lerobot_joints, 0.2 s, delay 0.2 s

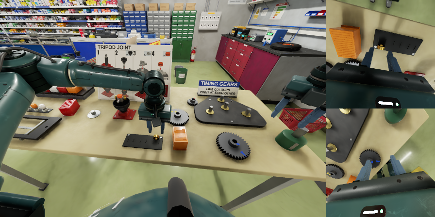R joints 131 70 -114 107 106 -99 76, 401 -358 179, 1 -1 -100, -64 -77 0, 55. L joints 105 27 -104 109 101 -80 -102, 401 67 69, 0 1 -100, 2 100 1, 39. Torso joints 480. Base. Camera 114 9 421, 77 8 -63, 10 -99 0
{"right_j1.pos": 130.8, "right_j2.pos": 70.1, "right_j3.pos": -114.4, "right_j4.pos": 107.4, "right_j5.pos": 106.2, "right_j6.pos": -99.3, "right_j7.pos": 75.6, "right_grip.pos": 50, "left_j1.pos": 105.2, "left_j2.pos": 27.1, "left_j3.pos": -103.5, "left_j4.pos": 108.9, "left_j5.pos": 100.9, "left_j6.pos": -80.0, "left_j7.pos": -101.8, "left_grip.pos": 35, "t1.pos": 480.0, "forward.pos": 0.0, "left.pos": 0.0, "turn_left.pos": 0.0}

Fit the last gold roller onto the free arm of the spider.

{"right_j1.pos": 130.8, "right_j2.pos": 70.1, "right_j3.pos": -114.4, "right_j4.pos": 107.4, "right_j5.pos": 106.2, "right_j6.pos": -99.3, "right_j7.pos": 75.7, "right_grip.pos": 50, "left_j1.pos": 100.6, "left_j2.pos": 26.5, "left_j3.pos": -106.3, "left_j4.pos": 108.7, "left_j5.pos": 95.7, "left_j6.pos": -77.0, "left_j7.pos": -101.2, "left_grip.pos": 35, "t1.pos": 480.1, "forward.pos": 0.1, "left.pos": 0.1, "turn_left.pos": 0.0}
